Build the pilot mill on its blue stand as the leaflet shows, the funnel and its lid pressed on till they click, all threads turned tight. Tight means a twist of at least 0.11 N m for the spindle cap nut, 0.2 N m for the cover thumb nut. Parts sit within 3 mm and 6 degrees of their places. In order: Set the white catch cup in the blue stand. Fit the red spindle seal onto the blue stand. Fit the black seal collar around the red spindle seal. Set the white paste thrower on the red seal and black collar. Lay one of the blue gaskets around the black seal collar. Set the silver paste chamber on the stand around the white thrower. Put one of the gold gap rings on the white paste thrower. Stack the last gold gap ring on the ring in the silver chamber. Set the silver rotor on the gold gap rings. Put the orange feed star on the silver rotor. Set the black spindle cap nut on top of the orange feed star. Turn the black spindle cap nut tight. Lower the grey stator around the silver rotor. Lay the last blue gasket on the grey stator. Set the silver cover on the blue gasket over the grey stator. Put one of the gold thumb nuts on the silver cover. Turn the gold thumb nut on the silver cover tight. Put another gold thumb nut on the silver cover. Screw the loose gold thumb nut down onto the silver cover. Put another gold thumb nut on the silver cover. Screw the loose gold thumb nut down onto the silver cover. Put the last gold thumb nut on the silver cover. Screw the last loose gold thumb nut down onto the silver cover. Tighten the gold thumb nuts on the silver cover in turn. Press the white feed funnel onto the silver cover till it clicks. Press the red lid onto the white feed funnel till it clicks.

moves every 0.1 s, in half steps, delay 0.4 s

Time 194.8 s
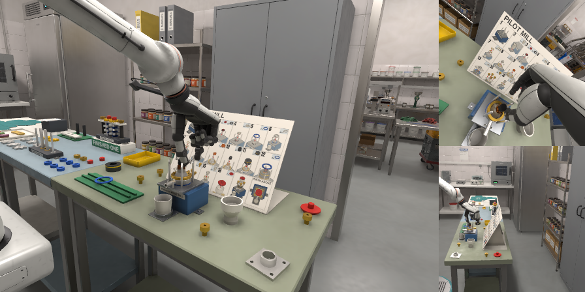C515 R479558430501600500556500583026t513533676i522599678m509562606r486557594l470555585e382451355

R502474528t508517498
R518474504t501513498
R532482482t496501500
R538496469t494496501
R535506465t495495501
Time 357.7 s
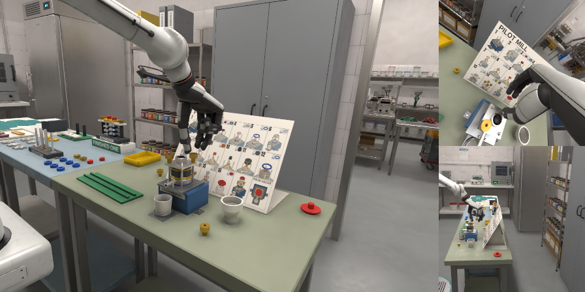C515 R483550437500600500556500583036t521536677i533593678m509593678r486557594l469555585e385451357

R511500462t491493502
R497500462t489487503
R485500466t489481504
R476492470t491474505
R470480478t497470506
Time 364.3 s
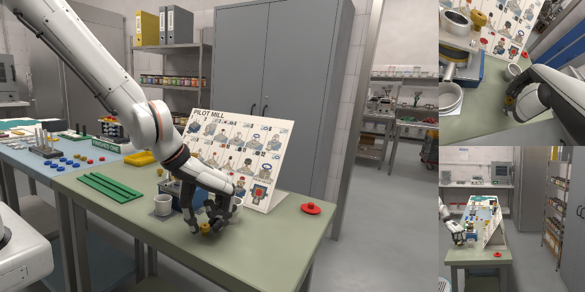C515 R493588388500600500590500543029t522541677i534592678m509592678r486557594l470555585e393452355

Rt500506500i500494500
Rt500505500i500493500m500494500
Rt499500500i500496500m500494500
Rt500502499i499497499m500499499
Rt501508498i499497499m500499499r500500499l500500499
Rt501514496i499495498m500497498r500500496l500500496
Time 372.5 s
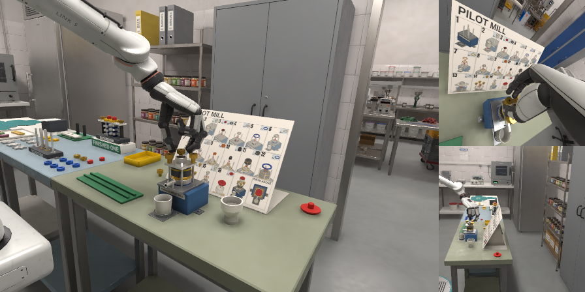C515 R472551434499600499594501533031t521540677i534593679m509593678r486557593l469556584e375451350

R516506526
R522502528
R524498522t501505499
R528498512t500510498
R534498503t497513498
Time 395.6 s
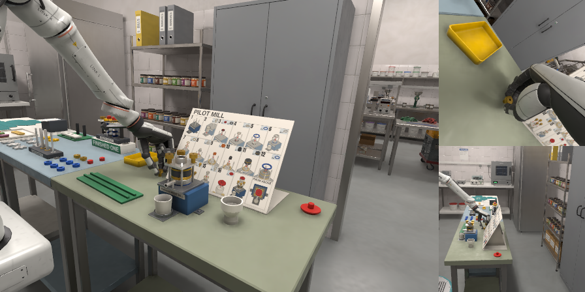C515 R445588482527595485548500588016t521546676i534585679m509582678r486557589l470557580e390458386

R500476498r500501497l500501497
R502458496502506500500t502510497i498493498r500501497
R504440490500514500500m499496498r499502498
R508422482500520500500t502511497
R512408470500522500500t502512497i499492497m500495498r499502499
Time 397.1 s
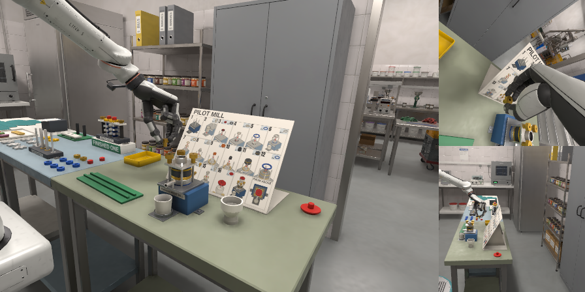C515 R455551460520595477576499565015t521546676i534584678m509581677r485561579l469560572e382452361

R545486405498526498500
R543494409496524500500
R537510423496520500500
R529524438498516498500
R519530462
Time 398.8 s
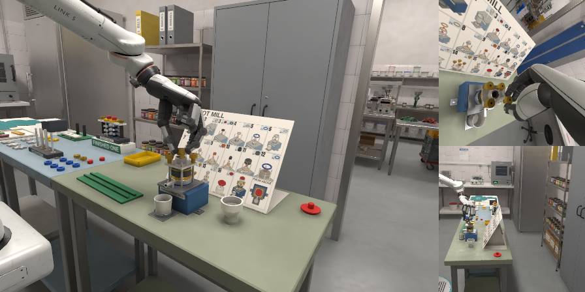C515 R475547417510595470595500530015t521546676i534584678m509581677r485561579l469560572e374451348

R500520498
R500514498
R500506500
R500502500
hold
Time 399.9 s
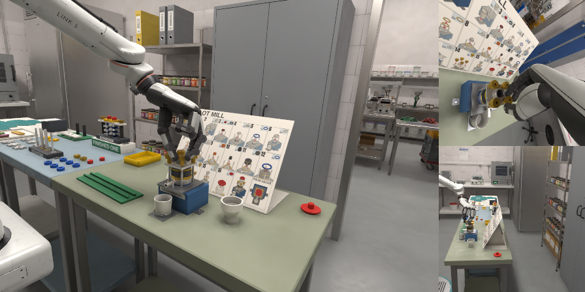C515 R475553417510595471595499530015t521546676i534584678m508581677r485561579l469560572e376451350

R504500502500550502500
R506500502498550500500
R506500502498550500500
R504500500498544502500
R504498500498534502500
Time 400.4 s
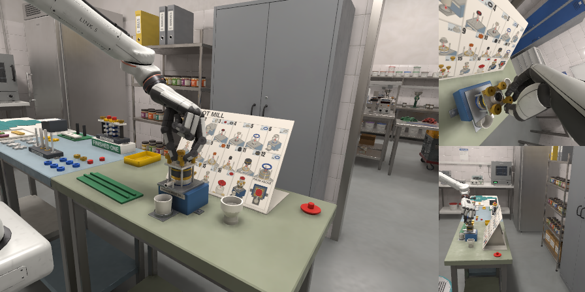C515 R475553417498595469600500491015t520546676i534584678m508582678r485561579l469560572e384452360

R502498500498520500500
hold
hold
R502500502t504509498i498494499m500497499
R502498502t501503499i499498499m500499499
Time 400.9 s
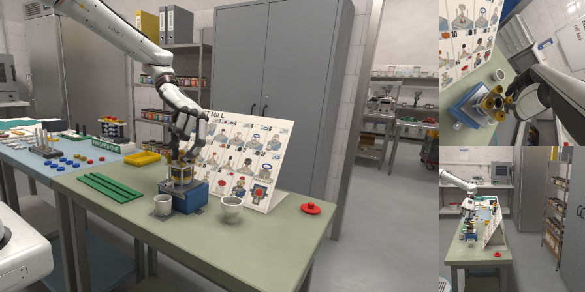C515 R475553417485595472587500451015t520546676i534584678m508582678r485561579l469560572e393454371

Rt500499500i500501500m500501500
Rt500499500i501501500m500501500
Rt500499500i500502500m500502500
Rt501498500i500503500m500502500
R500498498t501498500m500503500
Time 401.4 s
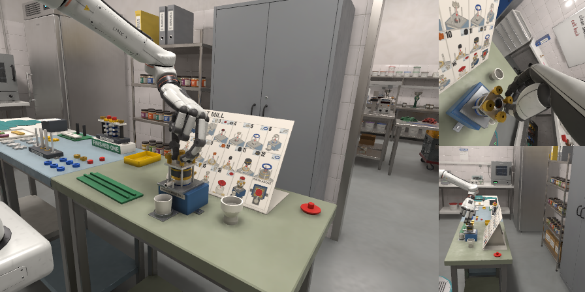C515 R475553417484595472586499449016t520546677i534584678m508582678r485561579l469560572e394455373

hold
R498496496504500498500t500499500i500502500m500503500r500499501l500499501
R494492492524500488500t501497500i500505500m500506500r501500505l500497504
R490488488544498477500r501498505l501496506
R488484486544498475500t501498500r501498509l501498507
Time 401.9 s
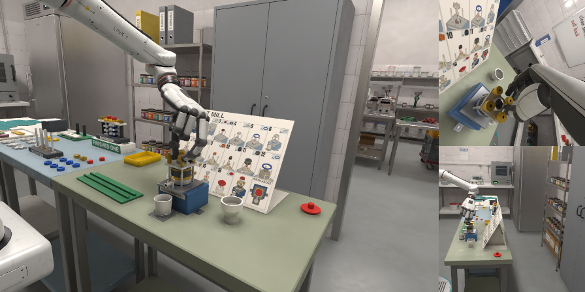C515 R476553417484595472586499449022t520543677i534587678m508586678r485561579l469560572e394455373

R492488492526498486500r500498507
R506492498508496496500m501501500r499501505l501500502
R530488500r499500503l501500502
R546488499r500500503l501500502
R554498499r500499502l500500503
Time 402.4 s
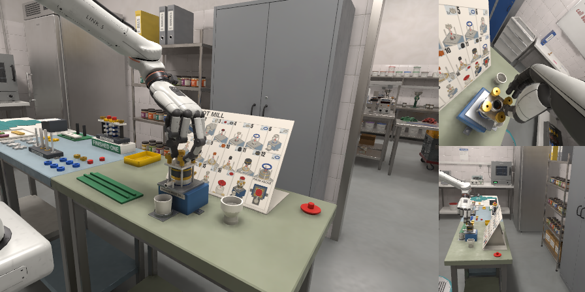C515 R475551417497600496586500450030t521541676i534593678m508592678r487558586l469556579e383451358

R546510495
R528520482t501507499r500499501
R504522472
R482512470t500501500
R468502474
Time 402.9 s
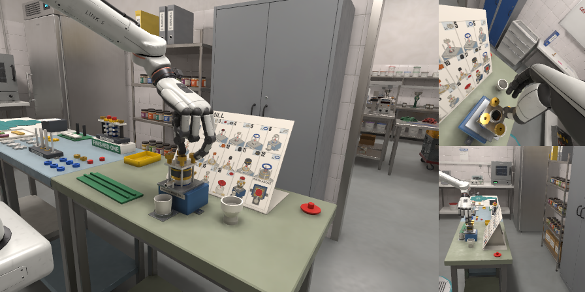C515 R483549417498600499587501451038t521533678i534593678m509593678r486558593l470556583e384452359

R462502479t495496501
R460502491t493490502
R462504507t493485503
R468500522t496481503
R476490528t502479504
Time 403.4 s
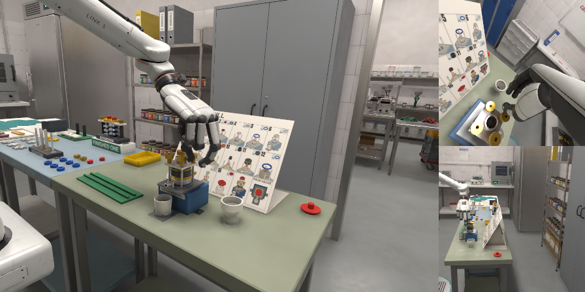C515 R484552411499600500587501451023t527548675i534593678m509593678r486557594l469556584e383451358

R492482526t506485503
R516482520t505496501
R536490515t503505499
R548500507t501508499
R544510497t500507499
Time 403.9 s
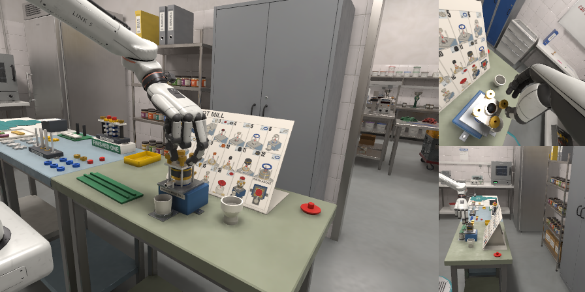C515 R477552413499600500587500451036t516536677i534593678m509593678r486557594l469556584e380451355

R524520484t500509499
R502524474t499507499
R480514472
R468502474
R464500481t495496501
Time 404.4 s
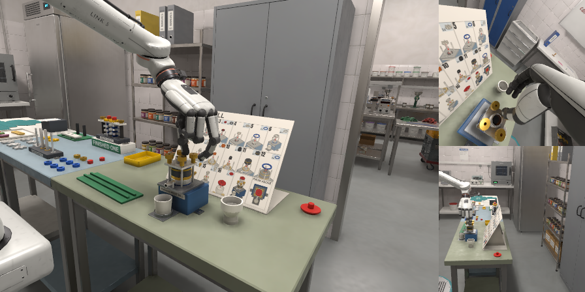C515 R485550417498600499587501451037t522535677i534593678m509593678r486557594l469556584e386452360

R462504493t493490502
R466504507t493485503
R468500518t495479504
R474488524t500475505
R486480528500500500500t506476504
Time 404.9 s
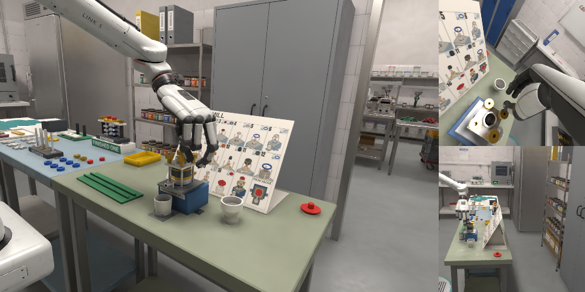C515 R483553411499600500587500451019t525553674i534593678m509593678r486557594l469556584e382451357

R514480522t508488502
R536490515t504503500
R548500507t502510499
R544510497
R524520484t499507499
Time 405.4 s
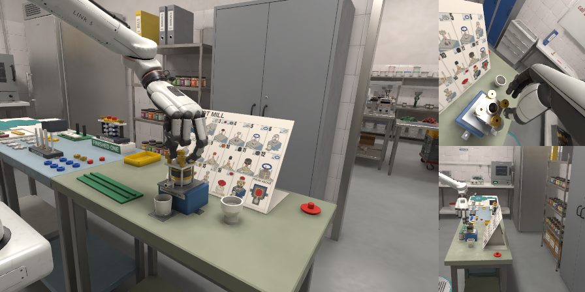C515 R477550415500600499587500451039t518532677i534593678m509593678r486557594l469556584e380451355

R500522476t499504499
R480512472
R468502474t498499500
R464502481t494495501
R462504493t492490502
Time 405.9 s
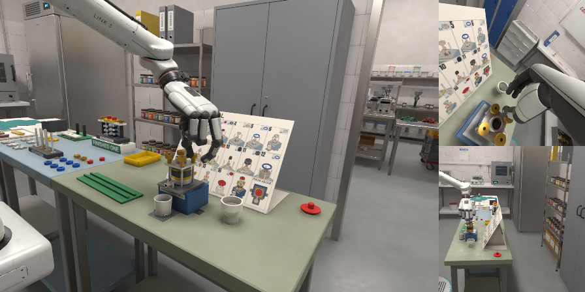C515 R487552416498600499587501451033t522539677i534593678m509593678r486557594l469556584e386452361

R464504507t492484503
R470504514t495479505
Rt501476506
R492504510t506478505
Rt507490501
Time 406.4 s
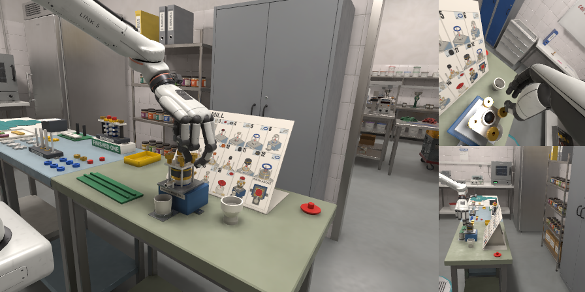C515 R482553411500600500587500450017t522554673i534593678m509593678r486557594l469556584e381451356

Rt506497500
Rt502508499
Rt501511499
R496494502t500512498
R492482508t500512498
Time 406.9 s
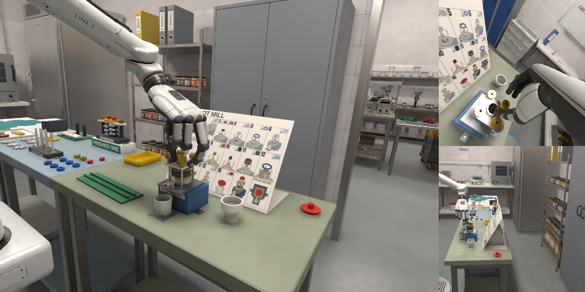C515 R478553413499600499587500451043t519529678i534593678m509593678r486557594l469556584e380451356

R498474514t501512498
R518478518t502510498
R538490515
R550500509t500499500
R548510499
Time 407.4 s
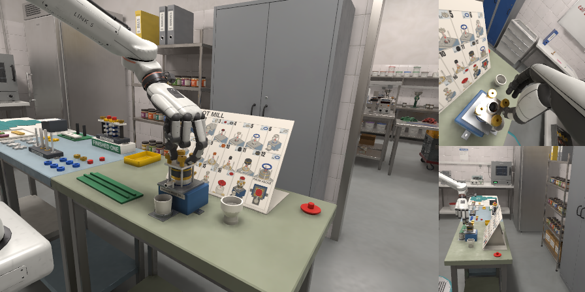C515 R476551414499600499587500451034t520537677i534593678m509593678r486557594l469556584e380451355

R526524484t501500500
R500526474t501499501
R480512472
R470502476t499497501
R466502481t495494501
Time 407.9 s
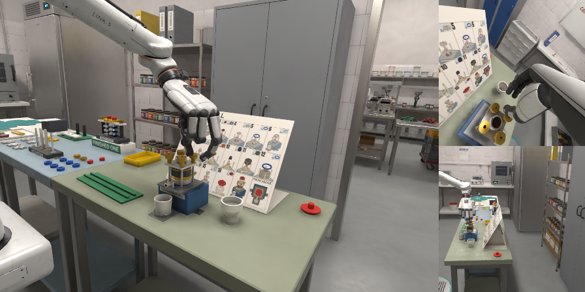C515 R486551416498600499587501451030t521542676i534593678m509593678r486557594l469556584e386452361

R464502493t493489502
R466502507t493483503
R468498520t496479504
R474488526t501476504
R488480528t506479503
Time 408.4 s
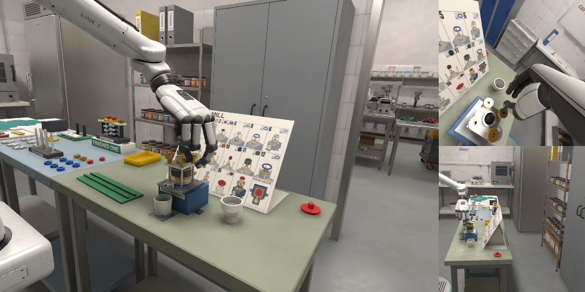C515 R482553410500600500587500450019t524553674i534593678m509593678r486557594l469556584e382451357

R516480522t506492501
R536488515t503506500
R550500507t502510499
R544512497t501509499
R524522484t501507499
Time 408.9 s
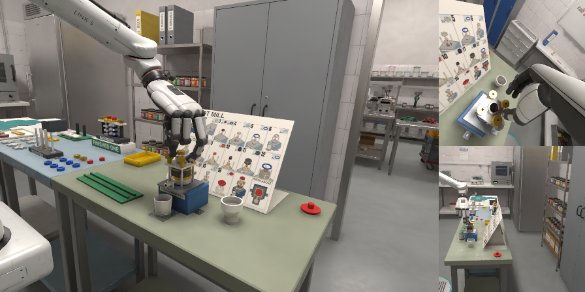C515 R477550415500600499587500451042t519530677i534593678m509593678r486557594l469556584e380451355

R502528474t502507499
R482528470t504506500
R470510476t500499500
R464502481
R464502493t495491502
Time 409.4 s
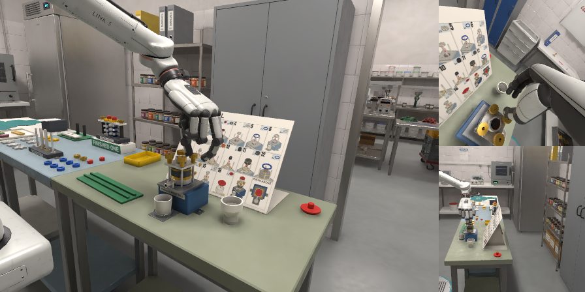C515 R486551415498600500587502451032t520539677i534593678m509593678r486557594l469556584e386452360

R466502507t493486503
R468498518t494481504
R470486524t496473506
R484478528t502470507
R512482526t507477504
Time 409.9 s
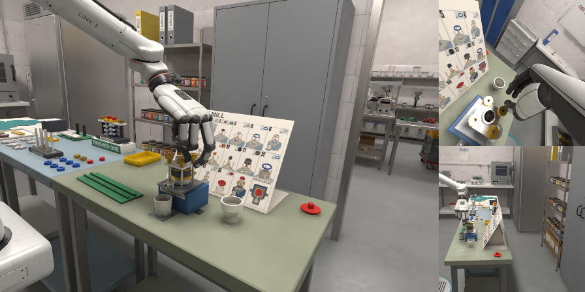C515 R481553411500600500587500451015t524556673i534593678m509593678r486557594l469556584e381451356

R534492515t504499500
R548500507t502509499
R542510497t501511499
R524522486t501507499
R500528476t502508499
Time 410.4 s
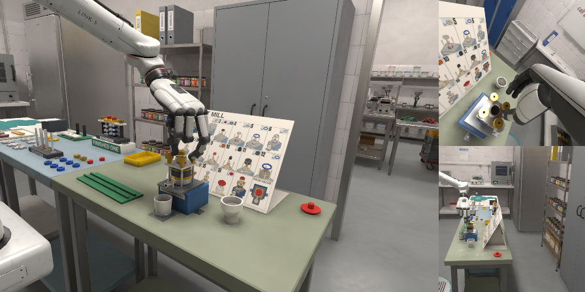C515 R478549416500600499587500451043t519529678i534593678m509593678r486557594l469556584e381451357

R482528470t504507499
R470514474
R464502481t497497500
R464502491t495492502
R466502505t493486503
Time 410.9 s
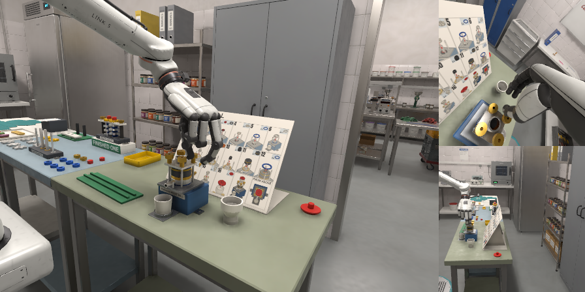C515 R486552414498600500587502451029t524543676i534593678m509593678r486557594l469556584e386452360

R468498518t494481504
R470486524t496475506
R482478528t502471506
R510482526t507474505
R536492517t504496501
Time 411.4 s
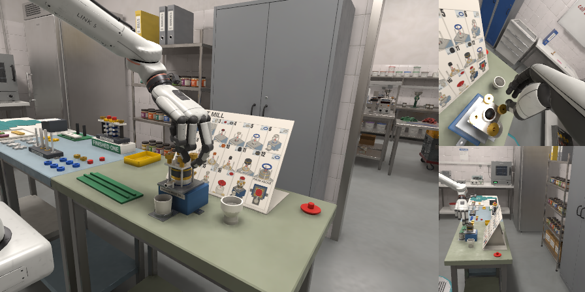C515 R480553411500600499587500450014t519557672i534593678m509593678r486557594l469556584e381451356

R550500507t502508499
R542510497t501511499
R524520486t500508499
R502522476t500506499
R480512472
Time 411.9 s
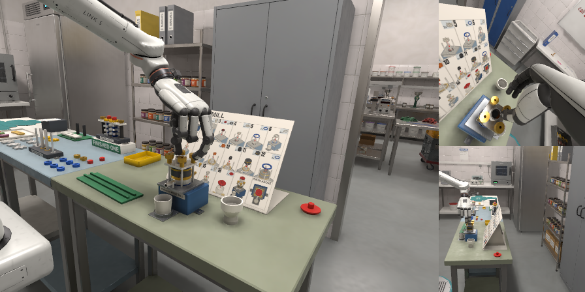C515 R482549417499600499587500451042t521529678i534593678m509593678r486557594l469556584e383451358

R468502474
R464500481t494497500
R464502491t491492501
R464504503t489486502
R466500513t489480504
